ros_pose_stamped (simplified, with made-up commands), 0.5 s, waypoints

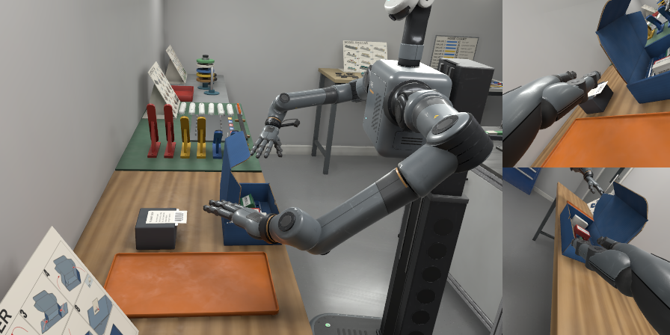R 440 -278 96, 7 22 -97, 26 94 23, 47, tips 71 87 86, 34 146 92, 6 156 97, -22 148 93. L 494 391 133, 36 -32 -88, -68 56 -48, 47, tips 71 -87 86, 33 -144 95, 6 -157 97, -22 -148 93. Base. Camera 430 1306 693, 4 -93 -37, -100 -7 5
right_pose: {position: {x: 0.4398, y: -0.2783, z: 0.0955}, orientation: {x: 0.136, y: 0.984, z: 0.115, w: 0.020}}
right_gripper: {position: 0.0474}
right_thumb: {thumb_x: 0.0715, thumb_y: 0.0873, thumb_z: 0.0860}
right_index: {index_x: 0.0338, index_y: 0.1461, index_z: 0.0924}
right_middle: {middle_x: 0.0056, middle_y: 0.1563, middle_z: 0.0969}
right_ring: {ring_x: -0.0223, ring_y: 0.1475, ring_z: 0.0928}
left_pose: {position: {x: 0.4945, y: 0.3905, z: 0.1326}, orientation: {x: -0.411, y: 0.878, z: -0.226, w: 0.100}}
left_gripper: {position: 0.0467}
left_thumb: {thumb_x: 0.0708, thumb_y: -0.0871, thumb_z: 0.0863}
left_index: {index_x: 0.0335, index_y: -0.1439, index_z: 0.0954}
left_middle: {middle_x: 0.0056, middle_y: -0.1568, middle_z: 0.0966}
left_ring: {ring_x: -0.0223, ring_y: -0.1476, ring_z: 0.0929}
base: {forward: 0.0000, left: 0.0000, turn_left: 0.000}

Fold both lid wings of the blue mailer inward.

right_pose: {position: {x: 0.4401, y: -0.2778, z: 0.0955}, orientation: {x: 0.136, y: 0.984, z: 0.115, w: 0.020}}
right_gripper: {position: 0.0471}
right_index: {index_x: 0.0337, index_y: 0.1462, index_z: 0.0921}
right_middle: {middle_x: 0.0056, middle_y: 0.1562, middle_z: 0.0970}
right_ring: {ring_x: -0.0220, ring_y: 0.1477, ring_z: 0.0934}
left_pose: {position: {x: 0.4945, y: 0.3909, z: 0.1325}, orientation: {x: -0.411, y: 0.878, z: -0.226, w: 0.100}}
left_thumb: {thumb_x: 0.0703, thumb_y: -0.0876, thumb_z: 0.0864}
left_index: {index_x: 0.0334, index_y: -0.1455, index_z: 0.0923}
left_middle: {middle_x: 0.0056, middle_y: -0.1573, middle_z: 0.0963}
left_ring: {ring_x: -0.0223, ring_y: -0.1475, ring_z: 0.0930}
base: {forward: -0.0071, left: -0.0002, turn_left: 0.066}
